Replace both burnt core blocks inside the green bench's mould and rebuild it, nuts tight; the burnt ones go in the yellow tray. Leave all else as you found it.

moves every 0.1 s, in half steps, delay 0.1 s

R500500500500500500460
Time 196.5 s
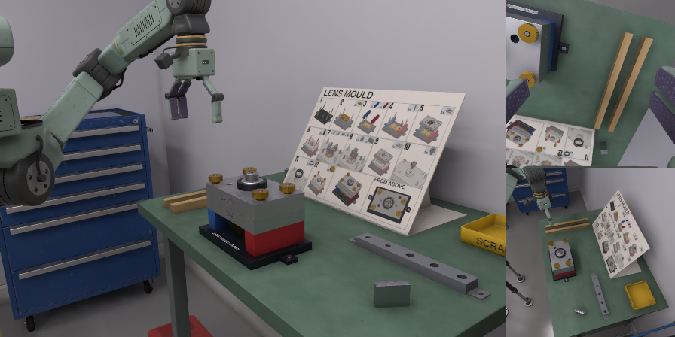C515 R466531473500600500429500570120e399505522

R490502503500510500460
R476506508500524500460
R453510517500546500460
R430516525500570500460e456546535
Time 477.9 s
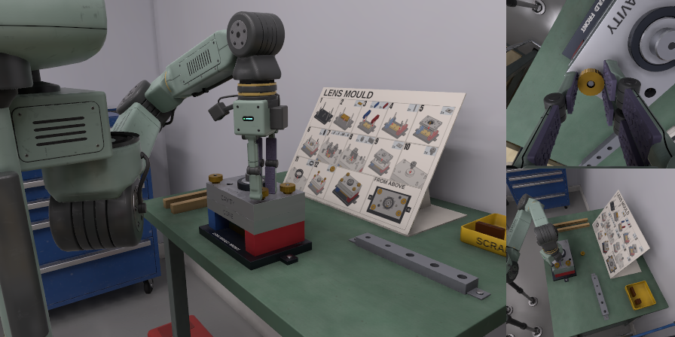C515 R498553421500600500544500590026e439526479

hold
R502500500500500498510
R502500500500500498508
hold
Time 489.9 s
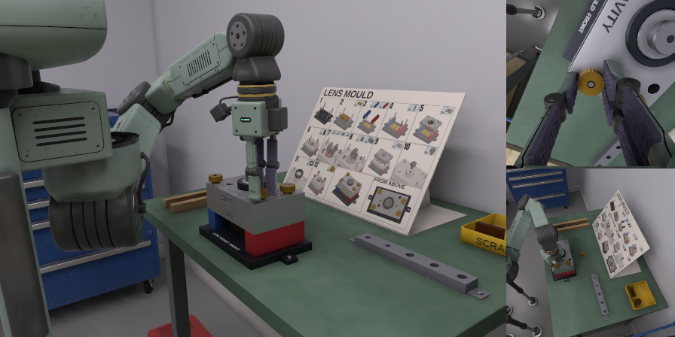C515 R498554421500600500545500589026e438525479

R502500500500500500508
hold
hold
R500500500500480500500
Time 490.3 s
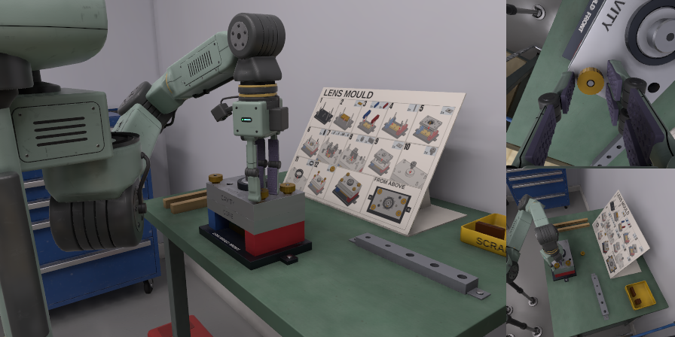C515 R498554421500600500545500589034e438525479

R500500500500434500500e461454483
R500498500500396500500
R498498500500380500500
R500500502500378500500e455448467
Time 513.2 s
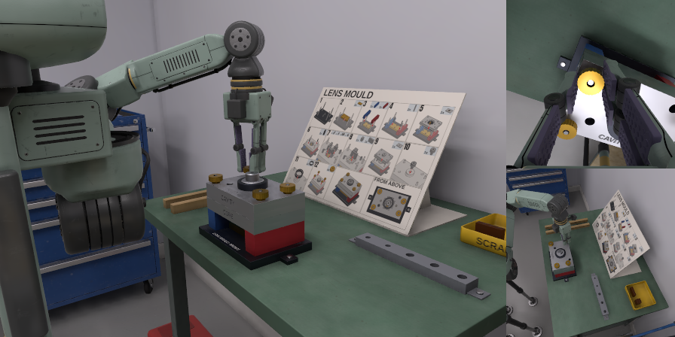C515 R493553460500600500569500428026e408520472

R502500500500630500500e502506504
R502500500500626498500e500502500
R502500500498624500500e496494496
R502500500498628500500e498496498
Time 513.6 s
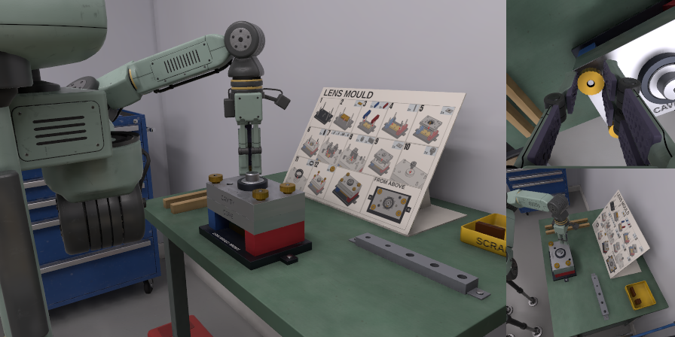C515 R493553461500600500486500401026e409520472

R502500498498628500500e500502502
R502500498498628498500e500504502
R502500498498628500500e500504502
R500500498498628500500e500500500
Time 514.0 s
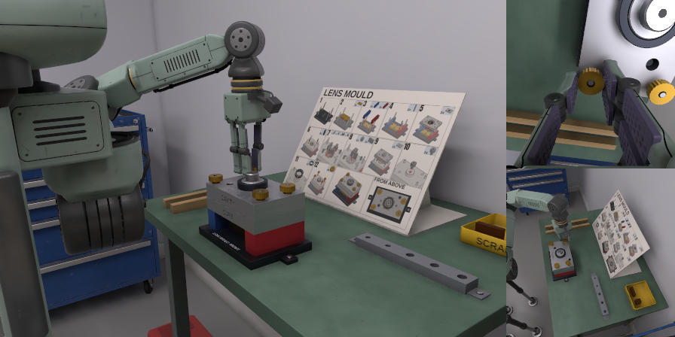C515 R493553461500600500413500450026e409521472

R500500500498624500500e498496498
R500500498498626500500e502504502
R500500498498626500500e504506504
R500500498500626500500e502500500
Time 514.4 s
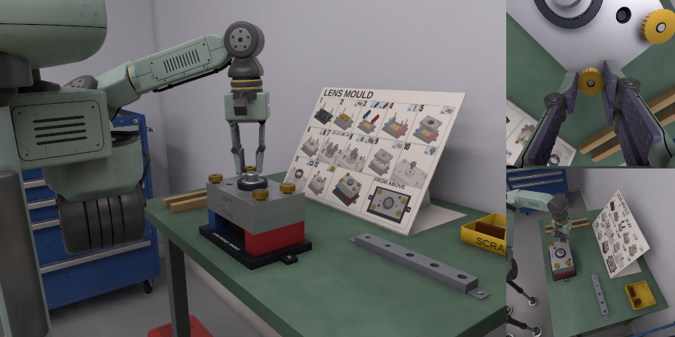C515 R494553461500600500407500537026e409521472

R500500500500624500500e498492496
R500500500500624500500e509516509
R500500500500622500500e517534519
R500500500500582500500e513524513
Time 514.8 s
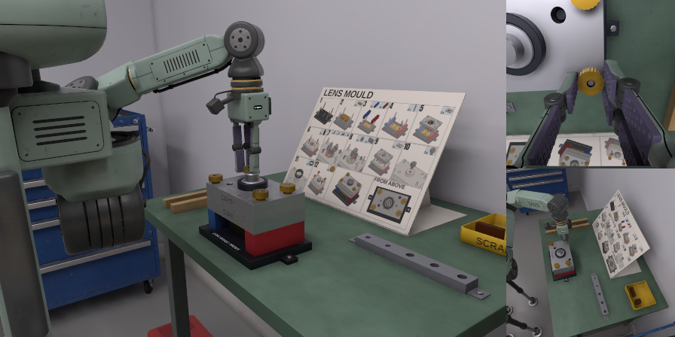C515 R494553460500600500472500596026e410524474

R500500500500534500500
hold
hold
R500500500500500500510
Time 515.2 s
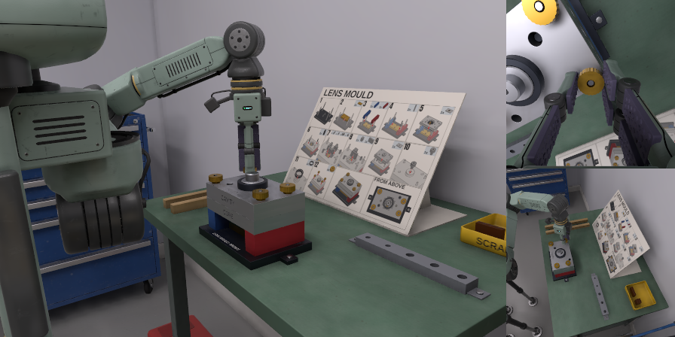C515 R493553460500600500498500600026e410525474

R500500500500500500508
hold
hold
R500500500500496500500
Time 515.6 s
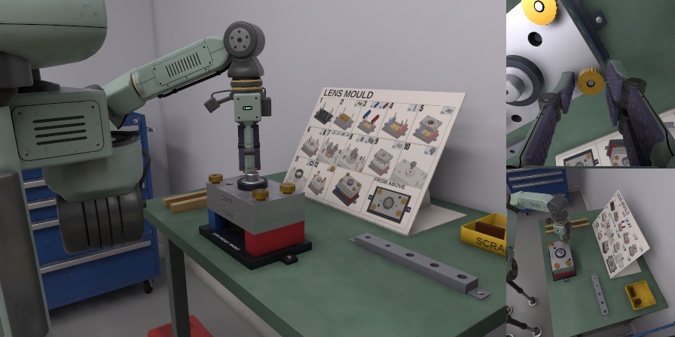C515 R493553460500600500498500600034e411526474

R500500500500460500500
R500500500500412500500e480448471
R500500500500382500500
R500498500500376500500e484454473
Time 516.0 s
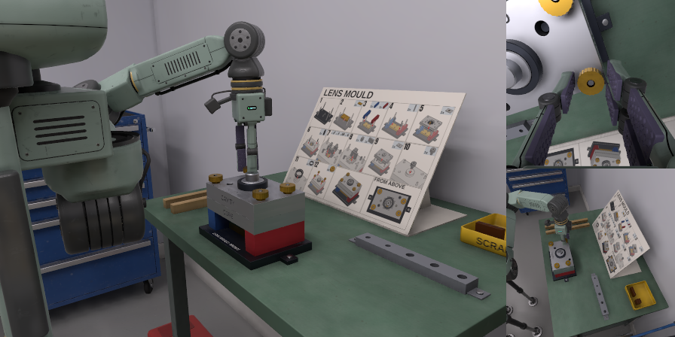C515 R494554460500600500458500591034e407517470

R500500500500376500500e495488492
R500500500500374500500e498496496
R500500500500374500500e500498498
R500498500500374500500e498498498
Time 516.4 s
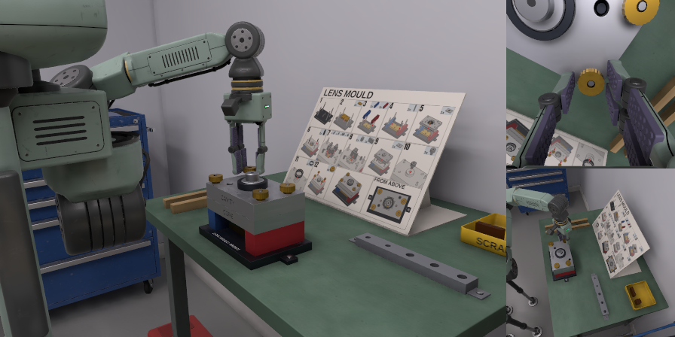C515 R494553460500600500403500523034e406515468

R500500500500376500500e500504502
R500500500502376500500e500506504
R500500500502376500500e500502502
R500500500500378500500e500500500
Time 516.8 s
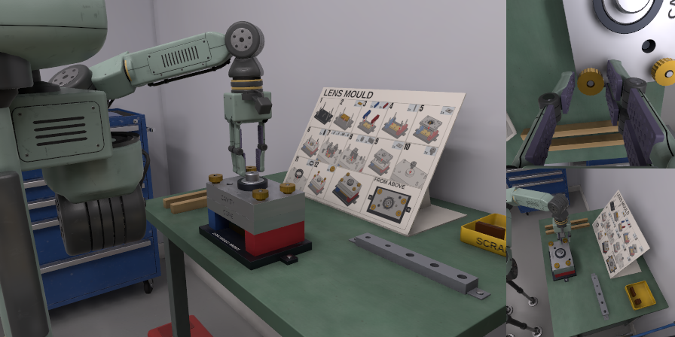C515 R494553460500600500420500439034e407515468

R500500500500374500500e498498498
R500500500500374500500e500498498
R500500500500374500500e500498498
R500500500500374500500e500502502
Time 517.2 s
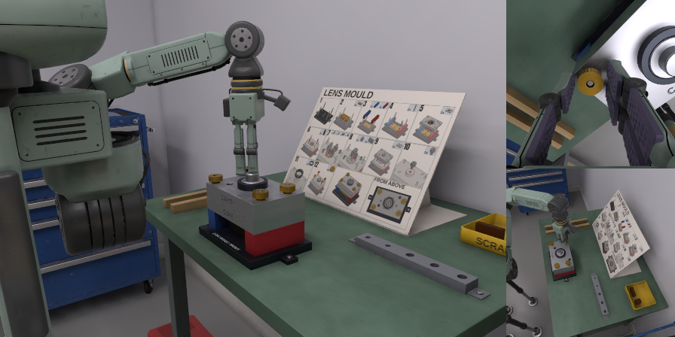C515 R494553460500600500498500400034e406515468

R500500500500374500500e502504502
R500500500500376500500e502504502
R500500500500374500500e500498498
R500500500502376500500e500494498
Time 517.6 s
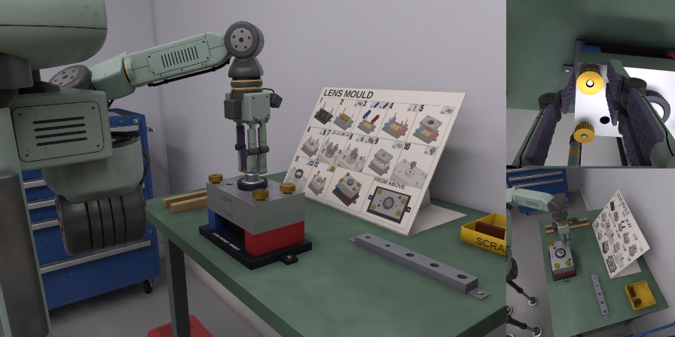C515 R494553460500600500577500436034e406515468

R500500500500374502500e500498500
R500500500500378500489e504506504
R500500500500416500500e505512508
R500500500500462500500
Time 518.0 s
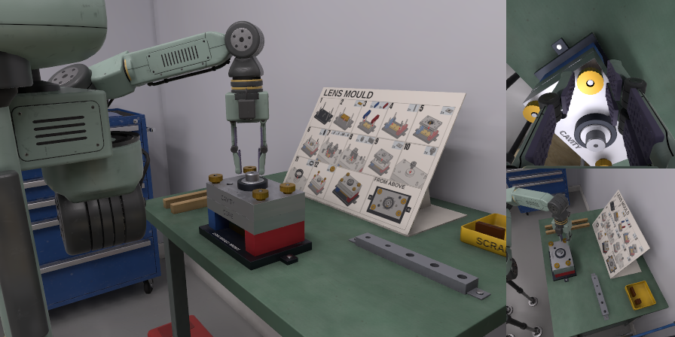C515 R494553460500600500598500518030e406516469

hold
R502500500500500500494
hold
R502500500500504500500
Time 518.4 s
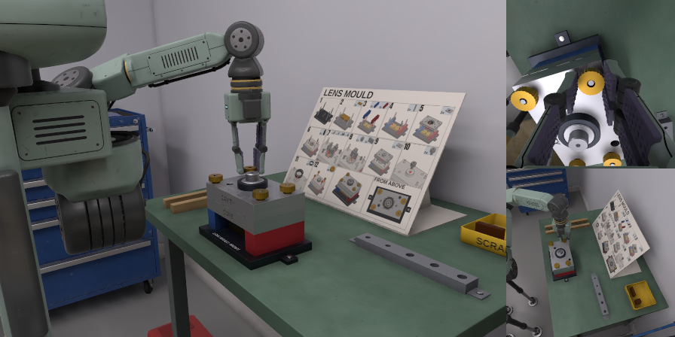C515 R493553460500600500597500526026e407516469

R502500500500542500500
R502500500500588500500e516538523
R502500500500616500500e511526515
R502500500500628500500e504508506
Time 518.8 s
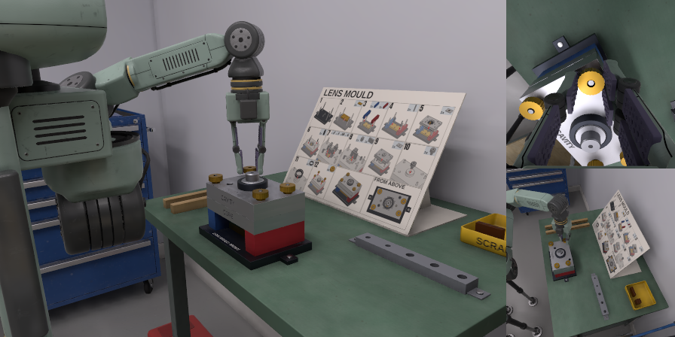C515 R493553460500600500599500486026e409521472

R502500500498628500500e500498500
R502500500498628500500e500500500
R502500498498626500500e498498498
R502500498500628498500e498498498
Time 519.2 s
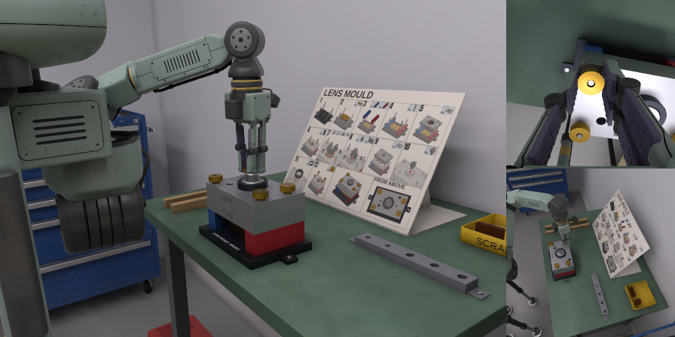C515 R493553461500600500551500414026e409520472

R502500498498628498500e500504502
R502500498498628500500e502502502
R502500498498628500500e500496498
R500500498498626500500e500504502
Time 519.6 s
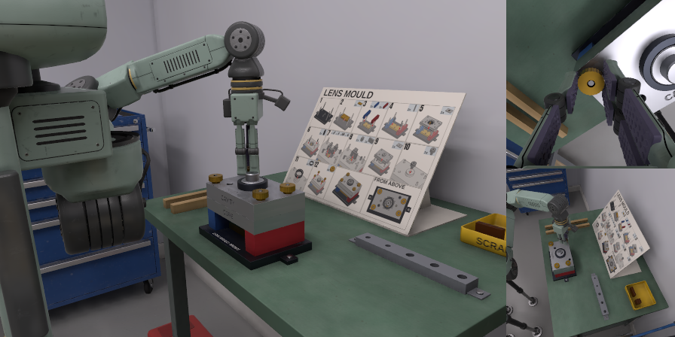C515 R493553461500600501464500407026e408520472

R500500498498628500500e502506504
R500500498498628500500e500502500
R500500498498628500500e498498498
R500500498498624500500e500500500
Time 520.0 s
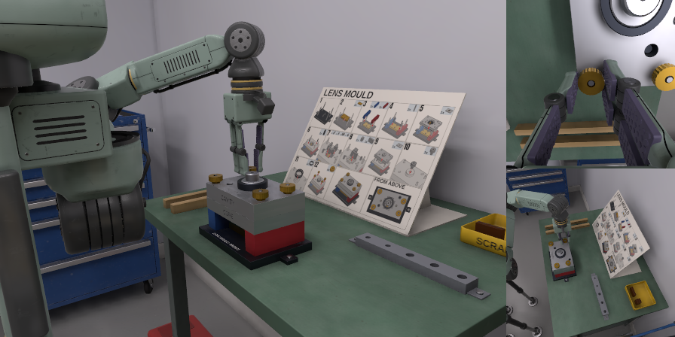C515 R494554461500600501404500471026e408521472

R500500498498626500500e500498500
R500500500500624500500e504506504
R500500500500626500500e502504502
R500500500500624500500e500496498
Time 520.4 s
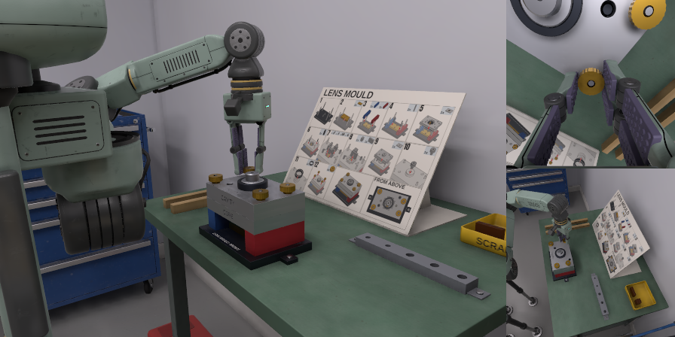C515 R494554460500600500418500557026e409522472

R500500500500624500500e507514508
R500500500500622500500e511524513
R500500500500584500500e506510506
R500500500500536500500
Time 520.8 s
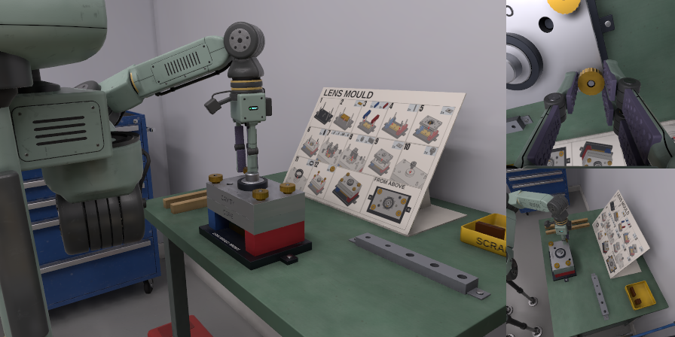C515 R493554460500600500490500600026e410524473

R500500500500508500500
hold
R500500500500500500510
R502500500500500500508
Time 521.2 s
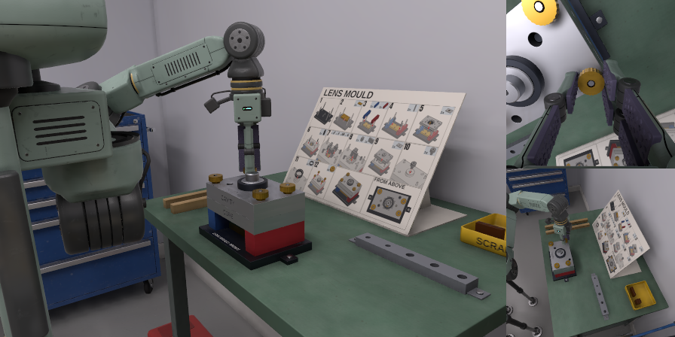C515 R493554460500600500498500600026e410524473

hold
hold
R498500500500496500500
R498500500500460500500e489474485
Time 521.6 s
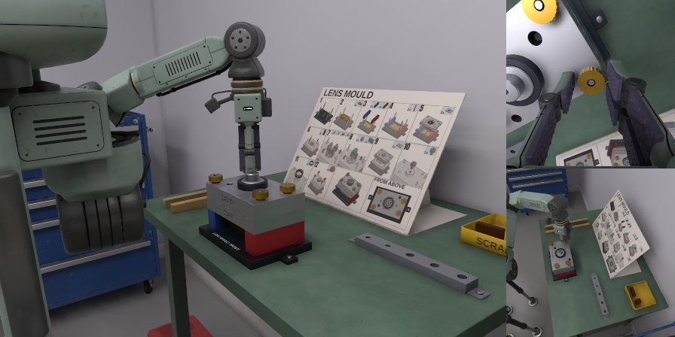C515 R494554460500600500498500600034e410524473

R500500500500412500500
R500500500500382500500e482450471
R500500500500378500500e488466479
R500500500500374500500e493484488
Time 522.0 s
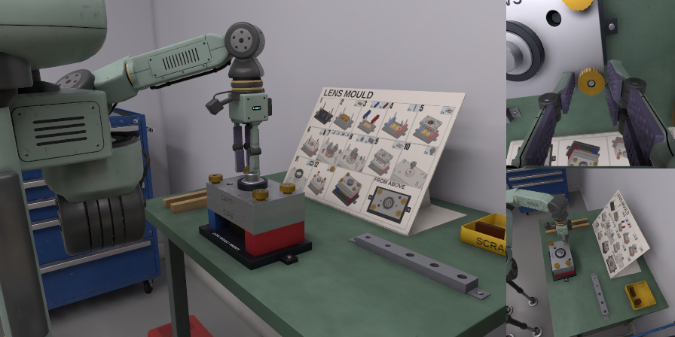C515 R494554460500600500439500579034e406515468

R500500500500376500500e500500500
R500498500500376500500e500508506
R500500500500376500500e502510506
R500500500502378500500e498498498
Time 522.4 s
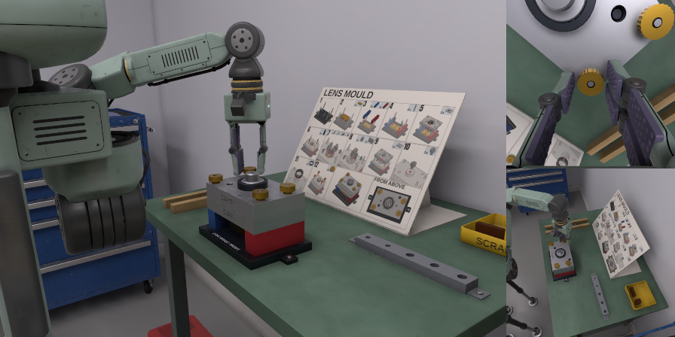C515 R493554460500600500400500501034e407515468

R500500500502374500500e498494496
R500500500500374500500e500498498
R500500500500376500500e500506504
R500500502500376500500e502508506
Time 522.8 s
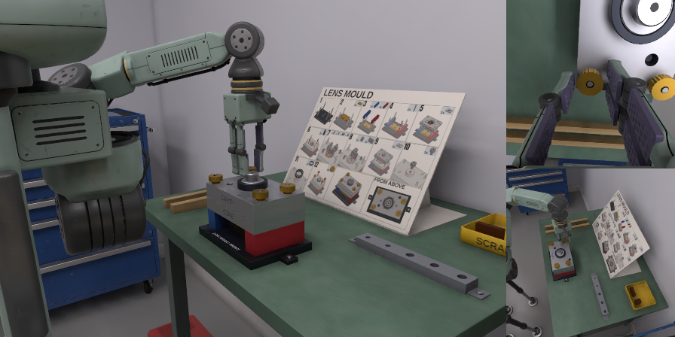C515 R493554460500600500437500423034e406515468

R500500500500376500500e500500500
R500502500500374500500e498496496
R500500500500374500500e500498498
R500500500502374500500e500502502
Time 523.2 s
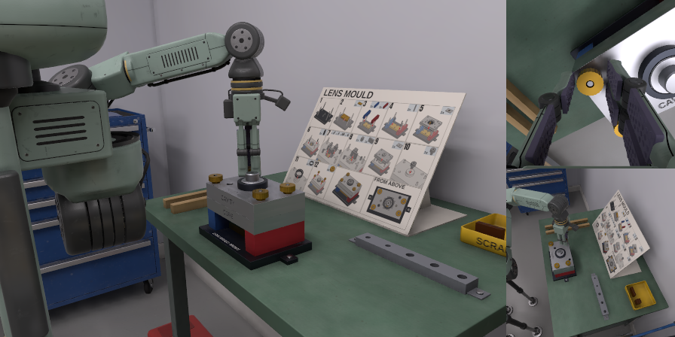C515 R494554460500600500520500402034e406515468

R500500500502374500500e500500500
R500500500500374500500e502500500
R500500500500376500500e502500500
R500500500500374500500e502502502
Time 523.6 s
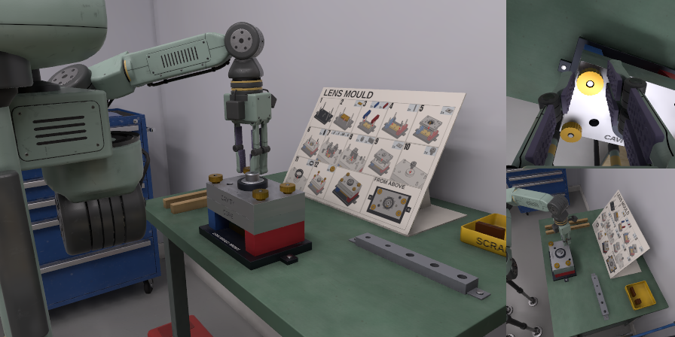C515 R494554460500600500589500455034e406515468

R500500500500376500489e502500500
R500500500500414500500
R500500500500464500500
hold
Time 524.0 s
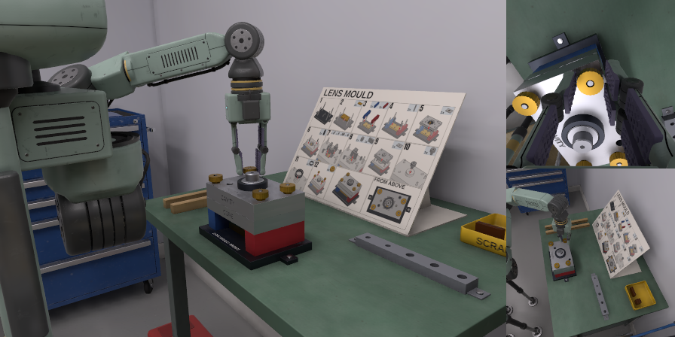C515 R493554460500600500597500525027e406514467

R502498500500500500494
hold
R502498500500504500500
R502498500500542500500e509528519
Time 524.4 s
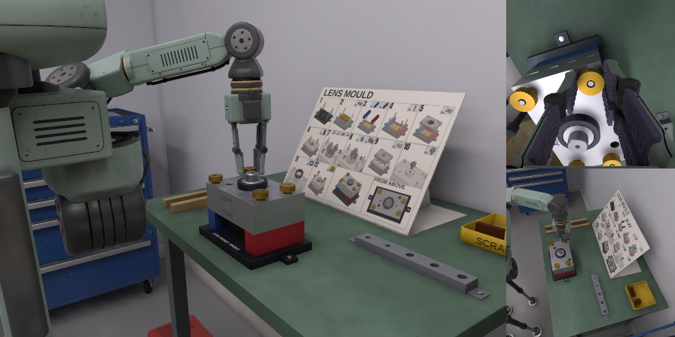C515 R493554460500600500597500526026e406514467

R502498500500590500500
R502498500498618500500e516536523
R502500500498626500500e507512508
R502500500500626498500e500502500
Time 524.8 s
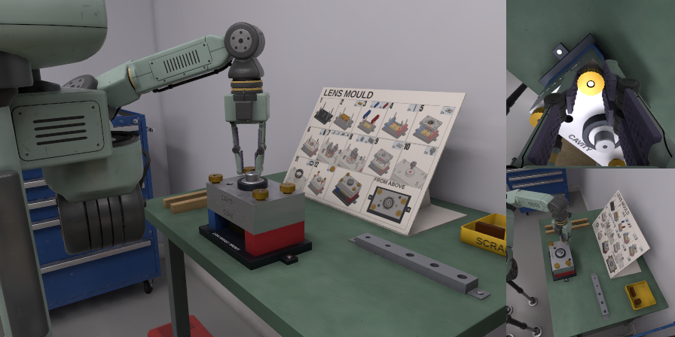C515 R493554461500600500593500464026e408520472

R502500500500624498500e498502500
R502500500500626498500e502506502
R502500498498630500500e502502502
R502500498498626500500e502498500
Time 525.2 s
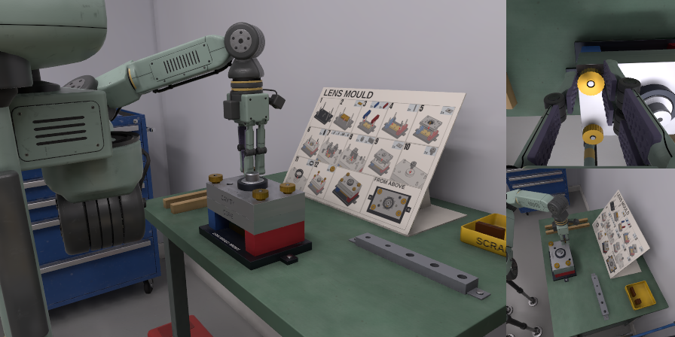C515 R493554461500600501530501405026e409521472

R502500498498626500500e500502502
R500500500498626498500e500506502
R500500500498626500500e498502500
R500498498498630500500e500498498
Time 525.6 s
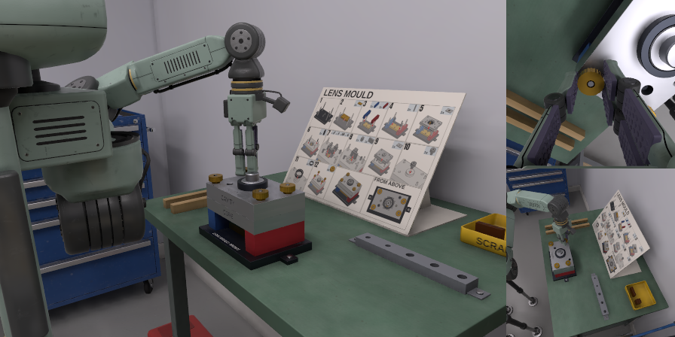C515 R493554461500600500444500417026e408521472

R500498498498624500500e500500500
R500498498498624500500e500498500
R500498500498626500500e504504504
R500498500500624500500e504502502
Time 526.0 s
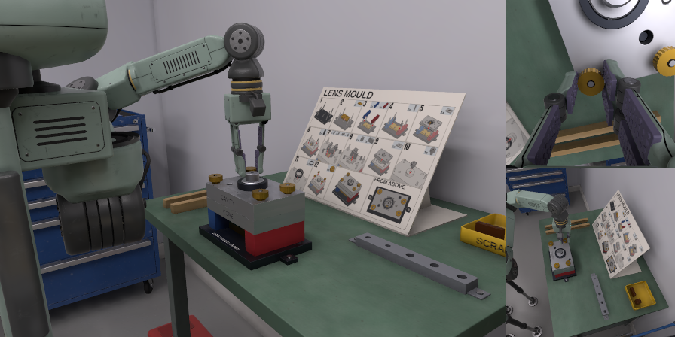C515 R494554461500600500400500493026e408521472

R500498500500624500500e502496498
R500498500500624500500e498490494
R500498500500624500500e502506504
R500500500500624500500e507512508
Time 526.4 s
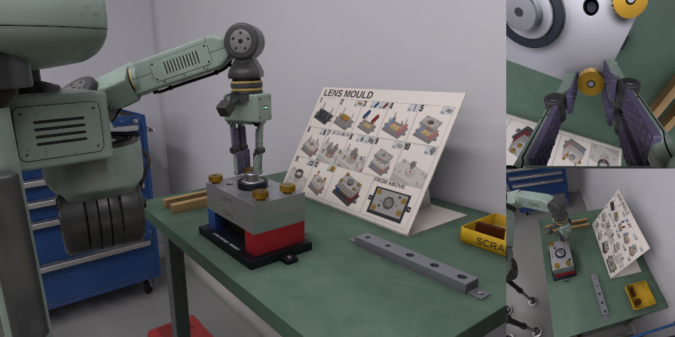C515 R494554460500600500432500574026e408522472

R500498500500624500500e515528517
R500498500500584500500
hold
R502498500500508500500
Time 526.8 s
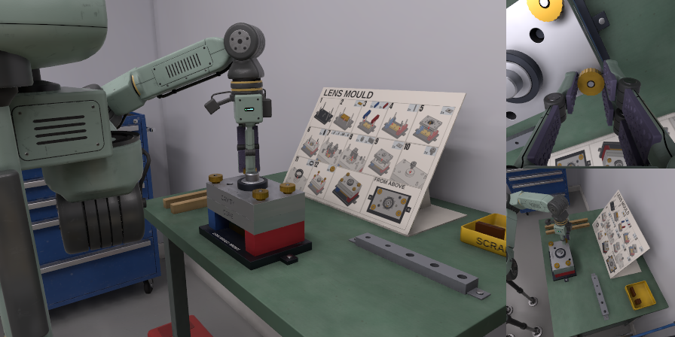C515 R493554460500600500497500600026e411526475

hold
hold
R500498500500498500510
R500498500500498500508
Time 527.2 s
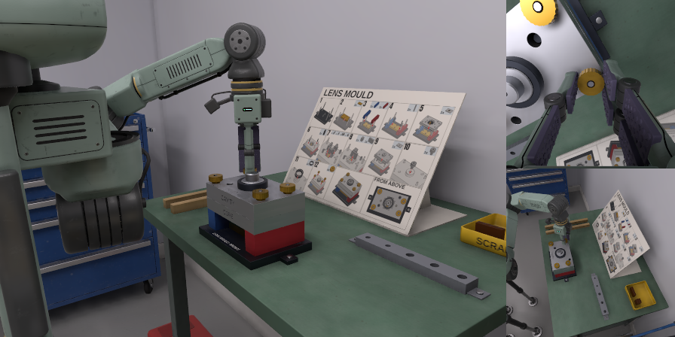C515 R493554460500600500498500600026e411526475

R500500500
hold
R500500500500498500500
R500500500500464500500
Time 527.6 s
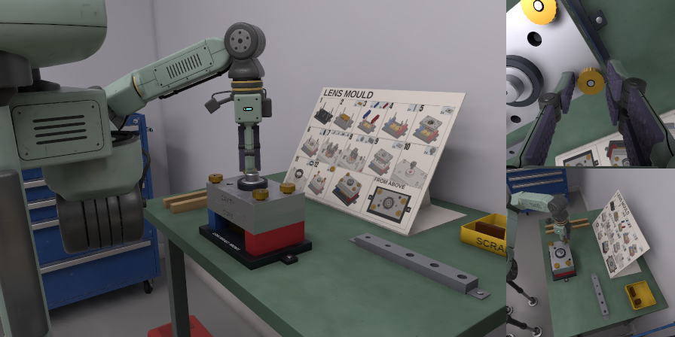C515 R494554460500600500497500600034e411526475

R500500500500418500500e478452474
R500500500500392500500
R500498500500384500500e480446467
R500500500500386500500e489470481
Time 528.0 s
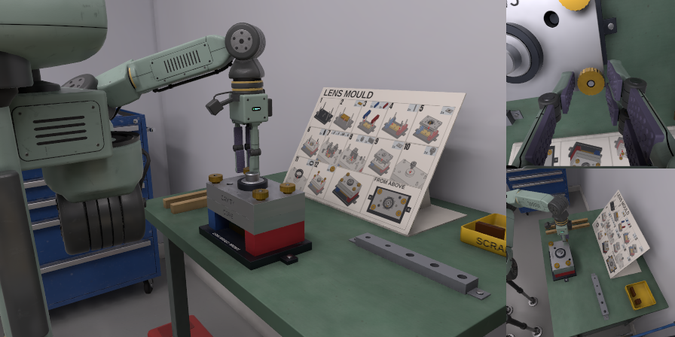C515 R494554460499600500443500582034e407516469

R500500500500384500500e496492494
R500500500502386500500e502506504
R500500500502386500500e500504502
R500500500500384500500e498498498
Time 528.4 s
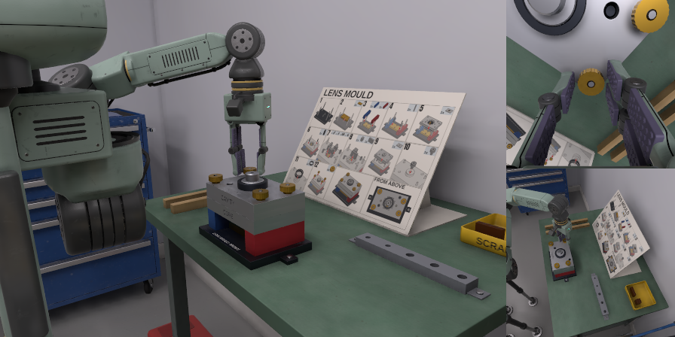C515 R494554460500600500401500514034e407515468

R500500500500384500500e500500500
R500500500500384500500e500504502
R500500500502384500500e498502500
R500500500502384500500e498494496
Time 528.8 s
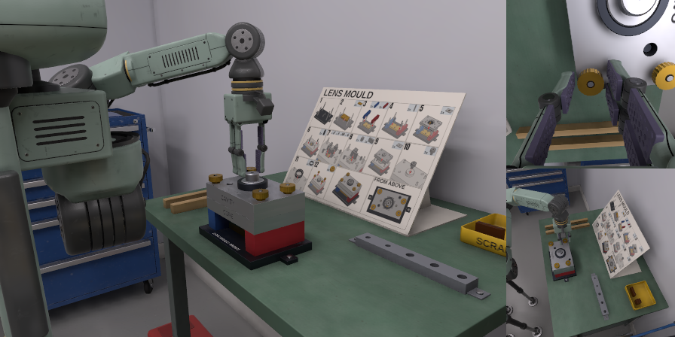C515 R494554460500600500424500435034e406515468

R500500500500386500500e498498498
R500500500500386500500e500504502
R500500500500386500500e500504502
R500500500500386500500e498496498
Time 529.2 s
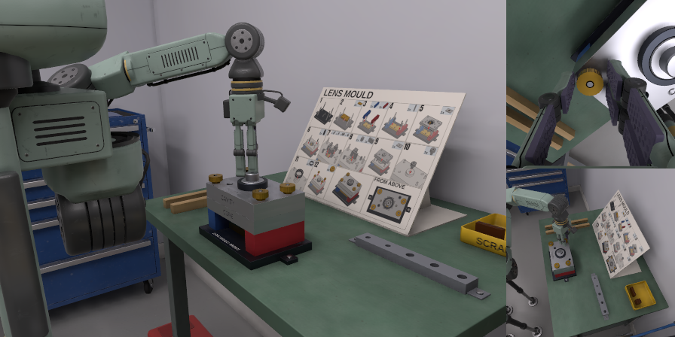C515 R494554460500600500495500400034e406515468

R500500500500384500500e500498500
R500500500500386500500e502504502
R500500500500384500500e500502500
R500500500500384500500e500498498
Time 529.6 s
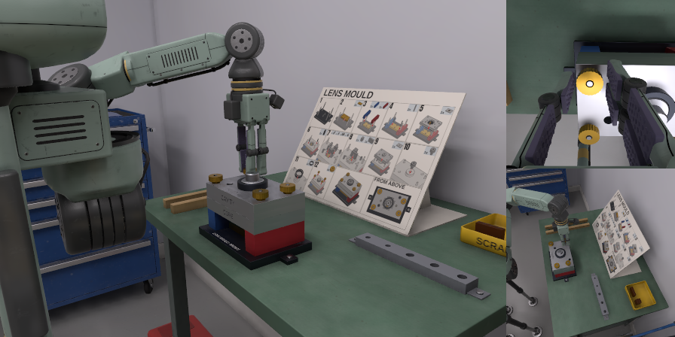C515 R494554460500600500571500429034e406515468

R500500500502382502500e500496500
R500500500500384502500e502502502
R500500500500384500500e500500500
R500500500500384500500e498498498
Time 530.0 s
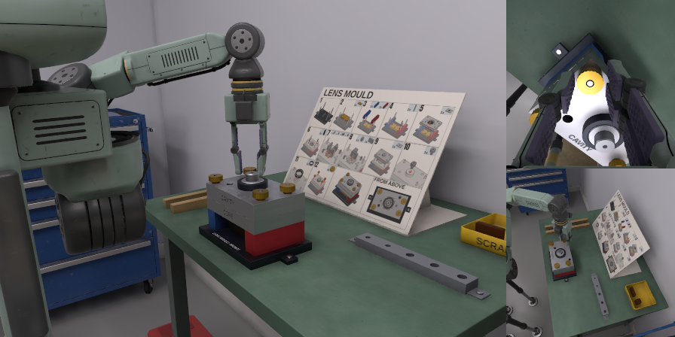C515 R494554460500600500600500505034e406515468

R500500500500388500466e500500500
R500500500500422500500e500502500
R500500500500464500500
hold
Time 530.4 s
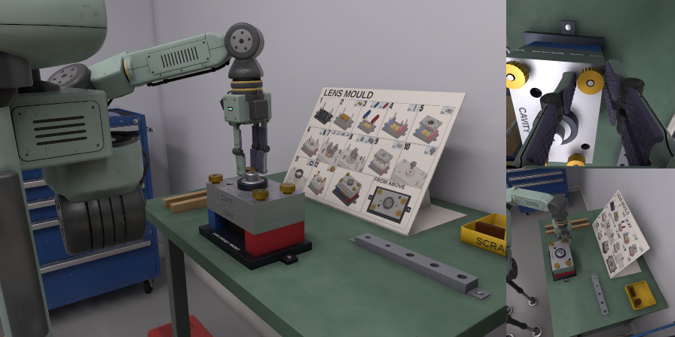C515 R494554460500600500576500565027e406514468

hold
hold
hold
hold
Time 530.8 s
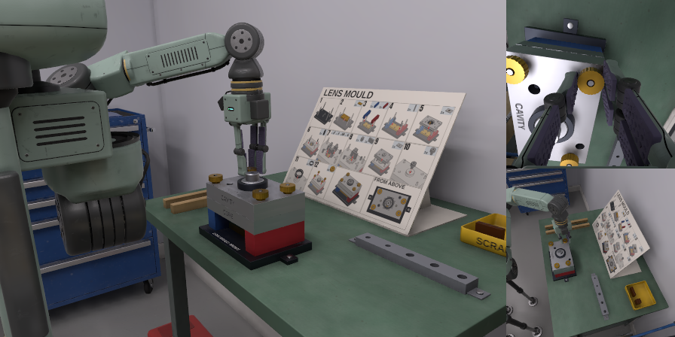C515 R494554460500600500575500566026e406514468

R500500500500550500500
R500500500500598500500
R500500500500622500500e514534521
R500500500500620500500e502506504
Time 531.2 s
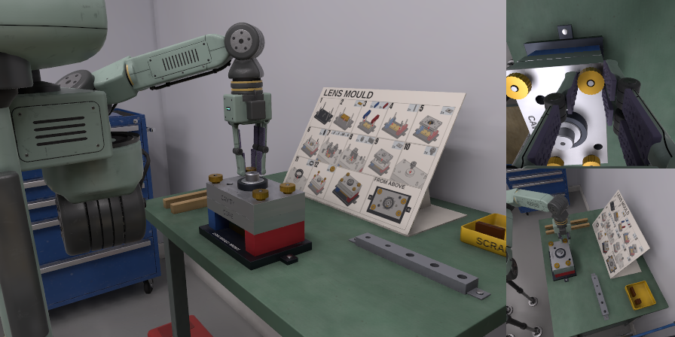C515 R493554460500600500596500527026e408520471

R502500500500622500500e500496498
R502500502500624500500e498496498
R502500500500622500500e502502502
R502500500500620500500e502502502
